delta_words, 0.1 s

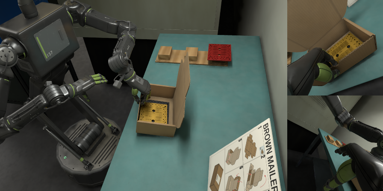R -311 724 812, 33 88 35, 58 -48 65, 96, tips 15 -12 123, 21 101 126, 4 106 125, -12 106 121, -28 104 102. L -101 761 742, -18 98 2, -97 -18 14, 0, tips 15 -40 124, 21 -52 125, 1 -51 125, -12 -51 121, -28 -50 109. Base. Camera 1690, -8 69 72, 99 11 0

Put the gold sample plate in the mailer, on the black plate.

R right 0t500500500i500504498m500500500r500500500l500500500 L right 8 up 14 near 1 tipaway 1 ccw 1 tipleft 5t506461476i498521489m504513493r501504498l501501499 B500500500
